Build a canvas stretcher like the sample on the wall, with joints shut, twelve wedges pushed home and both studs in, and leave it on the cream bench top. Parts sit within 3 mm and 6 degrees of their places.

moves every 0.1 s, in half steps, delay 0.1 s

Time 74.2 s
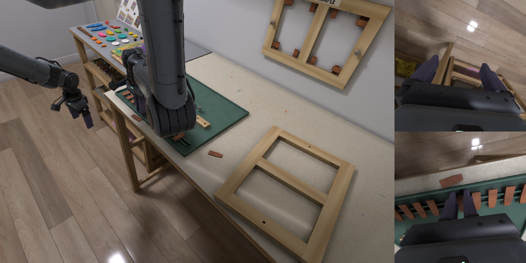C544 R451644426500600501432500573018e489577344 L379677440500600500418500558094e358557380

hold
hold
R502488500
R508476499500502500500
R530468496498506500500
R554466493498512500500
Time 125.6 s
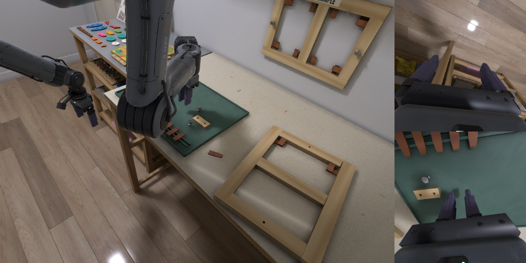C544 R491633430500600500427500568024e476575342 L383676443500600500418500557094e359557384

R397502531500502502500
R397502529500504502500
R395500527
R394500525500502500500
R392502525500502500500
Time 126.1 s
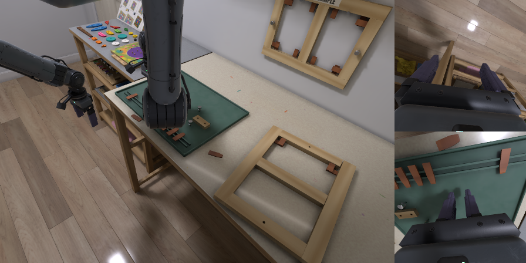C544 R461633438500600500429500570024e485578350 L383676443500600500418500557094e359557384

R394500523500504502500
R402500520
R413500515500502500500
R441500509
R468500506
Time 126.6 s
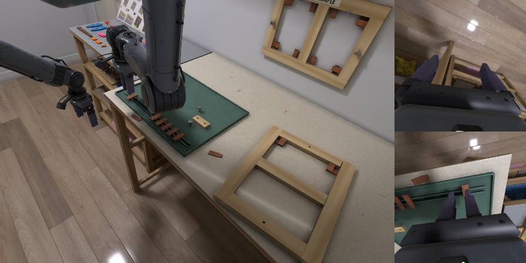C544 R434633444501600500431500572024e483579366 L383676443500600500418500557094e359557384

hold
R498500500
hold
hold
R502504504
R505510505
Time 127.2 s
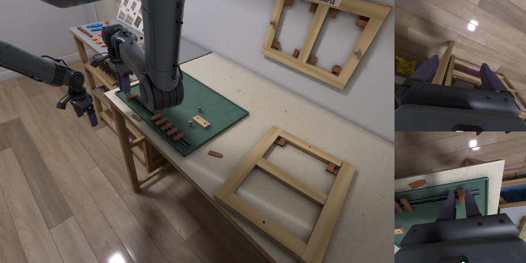C544 R432633444500600500431500572024e481579368 L383676443500600500418500557094e359557384

R504522503
R502534500500502500500
R500538500
R500536500
R502526500
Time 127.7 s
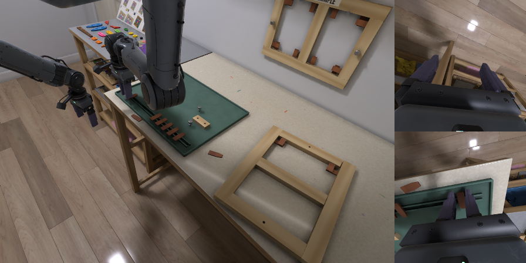C544 R433641445500600500432500573024e482579370 L383676443500600500418500557094e359557384

R502514500
hold
hold
R498500500500500502493
hold
R500500500
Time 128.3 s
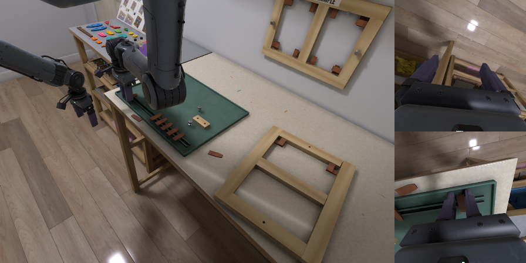C544 R433644445500600500432500573024e482579370 L383676443500600500418500557094e359557384

hold
hold
hold
R502488500
R508476499
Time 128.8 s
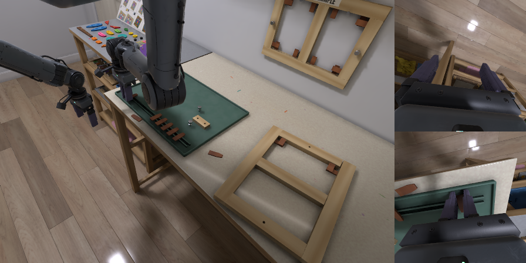C544 R433644445499600500432500573018e482579370 L383676443500600500418500557094e359557384

R528468495500506498500
R551468488500512498500
R576480479500516500500
R594494474500520500500
R603500471500522500500
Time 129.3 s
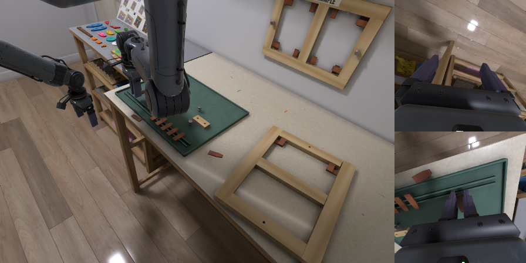C544 R446636441500600500439499579018e486579362 L383676443500600500418500557094e359557384

R603500471500522500500e504492437
R601500467500522500500
R601502465500522498500
R599502466500522498500
R599500466500524500500
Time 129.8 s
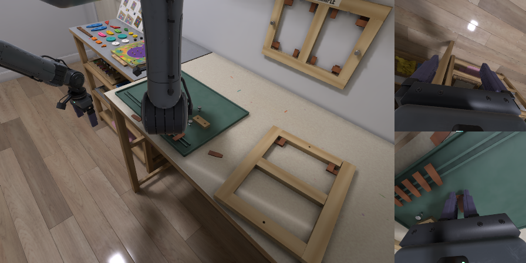C544 R475637432500600501457499590018e486577344 L383676443500600500418500557094e359557384

R598498462500524500500
R596500460500522498500
R596500460500522498500
R596500458500524498500
R593500454500524500500
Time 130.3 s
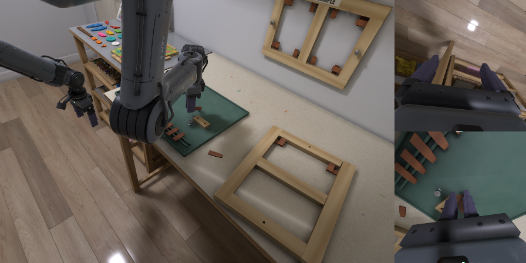C544 R502636421500600501479499598018e475573336 L383676443500600500418500557094e359557384

R593500454500522500500
R591500454498522498500
R591500452498522498500
R590500449500522498500
R588500447500522500500
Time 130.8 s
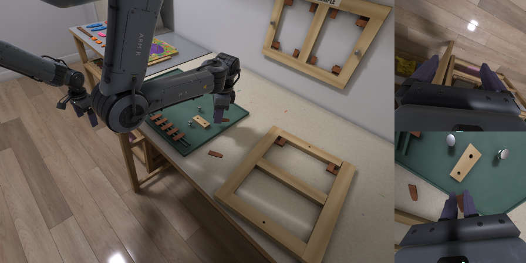C544 R528637407500600500500500600018e463573344 L383676443500600500418500557094e359557384

R588500447500524500500
R588500447500524498500
R588500443500522498500
R585500441500522500500
R585498441500522500500
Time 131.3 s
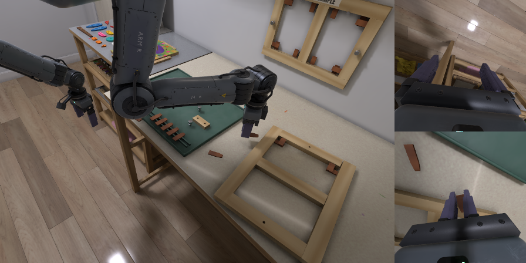C544 R552637390500600501522500597018e465577359 L383676443500600500418500557094e359557384

R585498439500522498500
R585498435498524498500
R582500433498524500500
R580500432500522500500
R578500430500522498500
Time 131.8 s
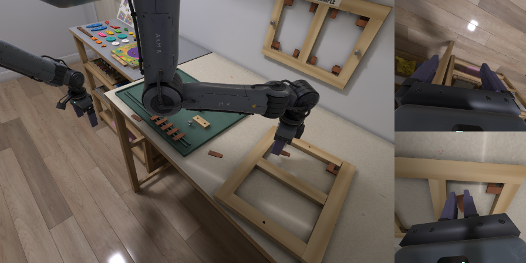C544 R575637372499600500543500590018e483579366 L383676443500600500418500557094e359557384

R578500428500522498500
R576500426500522500500
R567504435498520500500
R554510447498516500500
R530518466500510498500
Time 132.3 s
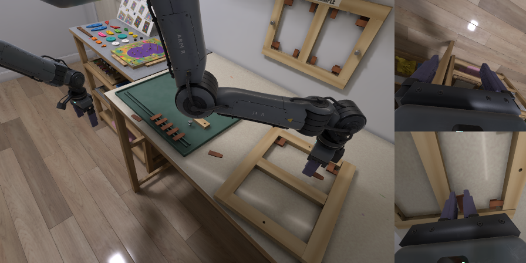C544 R593637354500600500559500580018e503577363 L383676443500600500418500557094e359557384

R512522484500504498500
R502516498
hold
hold
hold
hold
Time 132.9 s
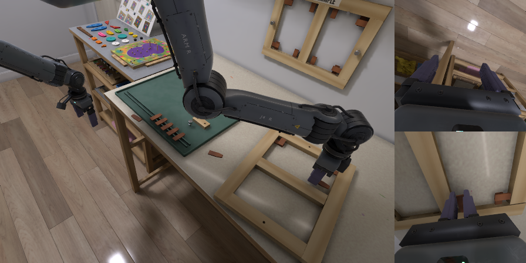C544 R598641349500600500563500578018e508576361 L383676443500600500418500557094e359557384

R500500500
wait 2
R502504502500502500500
R502508504500504500500
R502516502
R500522500
R500520500e505498491
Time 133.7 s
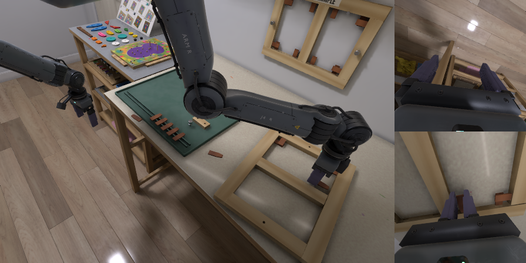C544 R598643350500600500564500577018e509576361 L383676443500600500418500557094e359557384

R502514500
R503506496
R507502495
R511500493
R515500488
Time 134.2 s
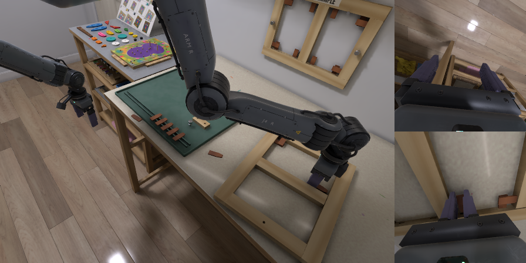C544 R599646349500600500564500577018e510575360 L383676443500600500418500557094e359557384

R514500486
R513500488
R509502493
R504502498500500500503
R500500500
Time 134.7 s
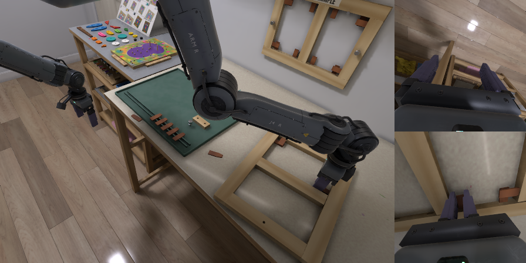C544 R602646346500600500564500577018e514574358 L383676443500600500418500557094e359557384

R500500500
hold
hold
hold
hold
hold
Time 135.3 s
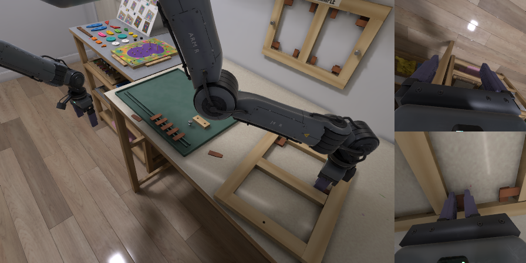C544 R603646346500600500564500577021e515574358 L383676443500600500418500557094e359557384

hold
R500492500
R498480502
R495462511500498500500
R489448526500494500500
R476454553500488500500
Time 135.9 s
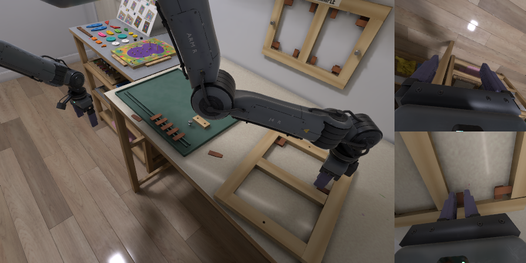C544 R602640348501600500563499577021e513574359 L383676443500600500418500557094e359557384

R464470581500482502536
R455488594500480502500
R452498597500478500500
R447500595500476500500
R445500591500476500500
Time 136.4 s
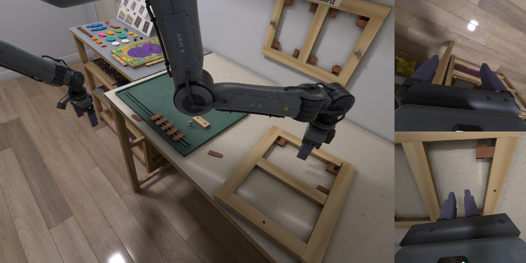C544 R591634371500600500548500588029e502577366 L383676443500600500418500557094e359557384

R443502590500476502500
R438502586500476502500
R436500583502476500500
R433500577502474500500
R430500573500474502500
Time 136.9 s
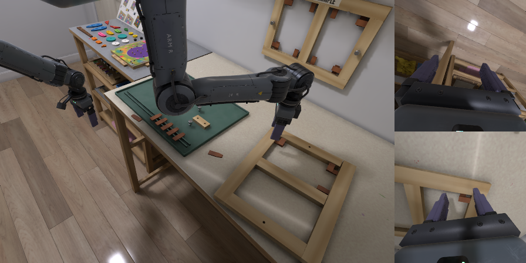C544 R576634393500600500529500596057e489579367 L383676443500600500418500557094e359557384

R430500567500476502500
R427502563500476500500
R425502558500474500500
R424500552502474502500
R421500548502476502500
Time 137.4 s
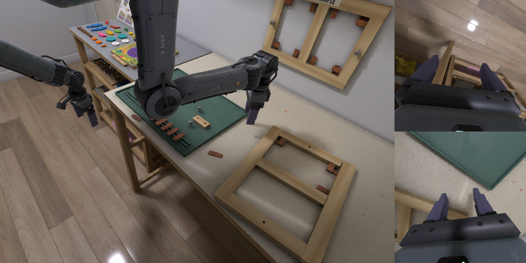C544 R553634413500600500502500600057e480579363 L383676443500600500418500557094e359557384

R419500542500476500500
R416500537500476500500
R415500531500474500500e479494476
R411500529500474502500e481494474
R408500523500476502500e488494465
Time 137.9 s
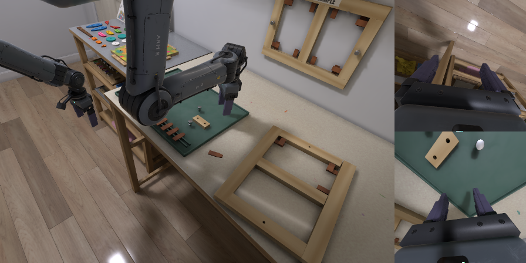C544 R530634424501600500478501598057e474578355 L383676443500600500418500557094e359557384

R407500517500476500500
R407500512502476500500
R404500508502476502500
R401502500500474502500
R399500498500474502500
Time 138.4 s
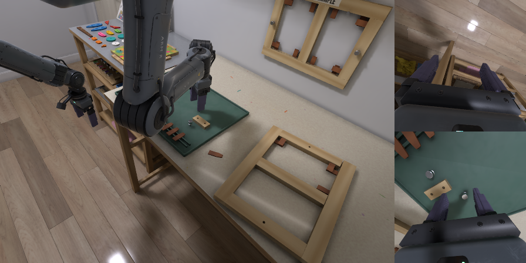C544 R503634428500600500455500590057e474576344 L383676443500600500418500557094e359557384

R396500493500476502500
R396500489500476500500
R395500485500476500500
R395500481500476502500
R394500477500476502500
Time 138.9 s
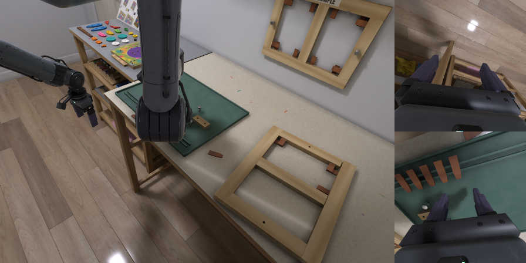C544 R474634424500600500436500576057e486574336 L383676443500600500418500557094e359557384

R398500472500478500500
R406502469500480500500
R414502472500482502500
R439500481500486502500
R469500490
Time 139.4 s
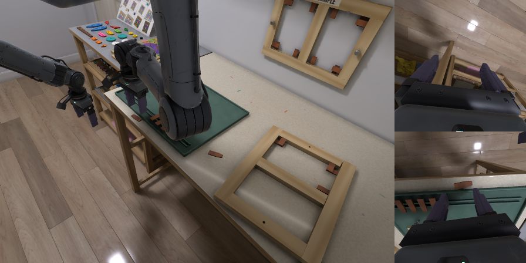C544 R450634417500600500423500564057e497575341 L383676443500600500418500557094e359557384

R490500497498498500500
R498500500
hold
hold
R502504500
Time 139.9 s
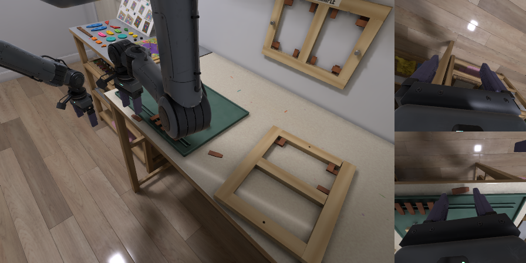C544 R445634416500600500421500561057e497575343 L383676443500600500418500557094e359557384

R500512500
R500526500
R500538502
R502546502
R500544500
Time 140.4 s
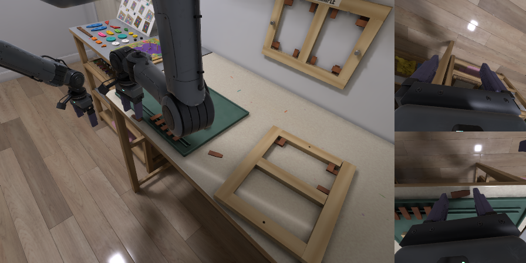C544 R445641416500600499421501561057e498576344 L383676443500600500418500557094e359557384

R500530500
R500514500
R500504500
hold
R500500500502500502489
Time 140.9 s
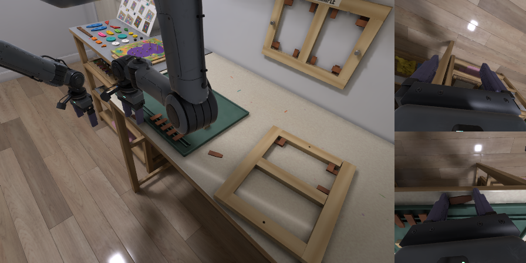C544 R446647416500600500421500561057e500576347 L383676443500600500418500557094e359557384

hold
R502500500500500500500
R500500500
hold
hold
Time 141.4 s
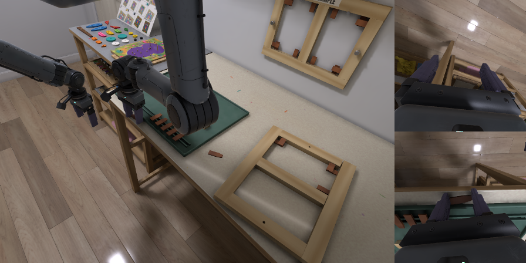C544 R446647416500600500421499561049e501576347 L383676443500600500418500557094e359557384

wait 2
R500492500
R502480502
R507462511
R517452524
R536462548
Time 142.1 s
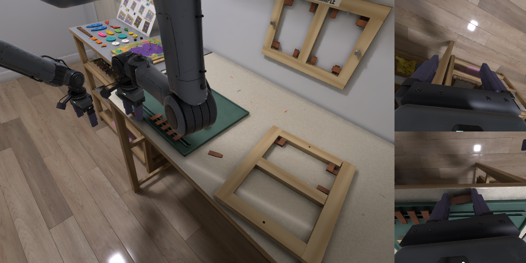C544 R446642417499600500421499561049e499576345 L383677443500600500418500557094e359557384

R549480567
R556496576
R558510577
R546528563
R531540542
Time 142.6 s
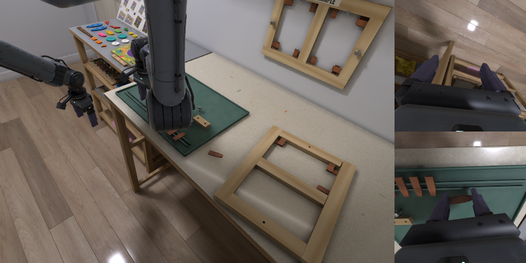C544 R458637432499600500421499561049e487578349 L383676443500600500418500557094e359557384

R517536520
R505522505502500500511
R500510500
R500504500500500500500
R500500500
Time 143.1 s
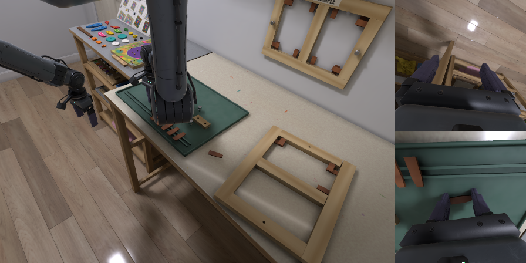C544 R464645440500600500421499561053e489578355 L383676443500600500418500557094e359557384

hold
hold
hold
hold
R500492500
R500480500500498500500
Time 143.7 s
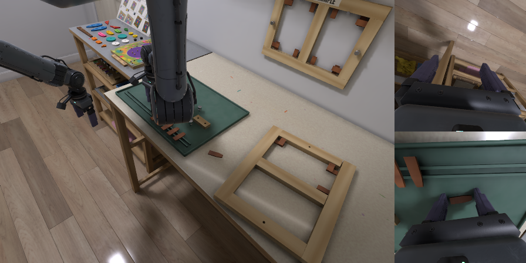C544 R464646440500600500421499561060e489578355 L383676443500600500418500557094e359557384

R502462500500492500500
R502450500500484500500e467500496
R504458498500464500500e464500498
R508476497500446500464e472498499
R510490497498434500500e480498502
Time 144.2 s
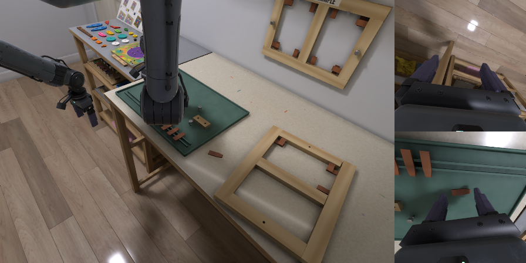C544 R464636440499600501412499548060e483578353 L383676443500600500418500557094e359557384

R510498497498428498500e483500506
R509500495500426498500
R510500497500428500500
R510500497500428500500
R510500497500428500500
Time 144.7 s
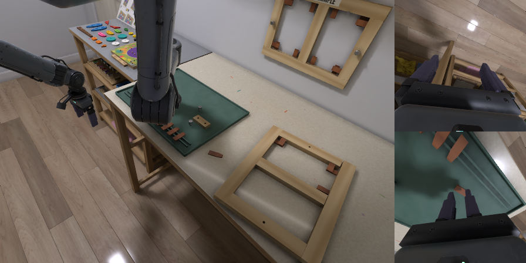C544 R467634439500600500401500489024e478578354 L383676443500600500418500557094e359557384

R510500497500428500500
R508500497500432500500
R508500497500446500500
R506502497500462500500
R504504498500480498500
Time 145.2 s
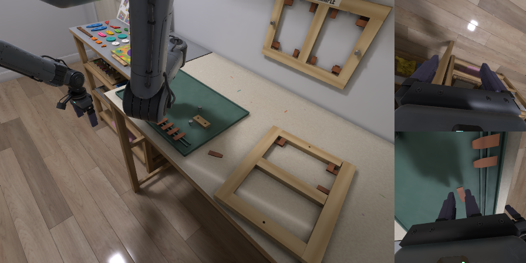C544 R469634438499600500432500427024e474578356 L383676443500600500418500557094e359557384

R502504500500494498500
R500502500500498500500
hold
R500500500
hold
